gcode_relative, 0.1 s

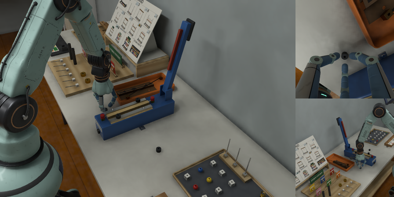R 334 192 34, 0 0 -100, 40 -92 0, 29, tips 0 -23 146, 19 11 146, -19 12 146. Base. Camera 13 -769 863, 39 68 -62, 87 -49 0

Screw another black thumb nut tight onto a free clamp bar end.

G91 G1 X-0.2 Y0.1 Z-5.3 A0.0 B0.0 C0.0 S28.8
